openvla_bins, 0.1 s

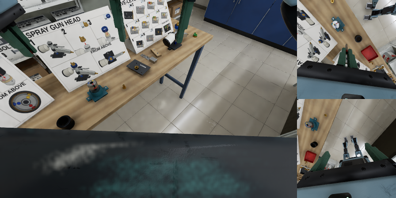R 5 -135 256, 0 56 83, 100 3 -2, 110. L -338 -136 342, 0 52 85, -16 84 -51, 7. Base. Camera 530, 0 -56 -83

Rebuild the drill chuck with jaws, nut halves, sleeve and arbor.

128 128 128 128 128 128 255 128 128 128 128 128 128 1 126 122 124
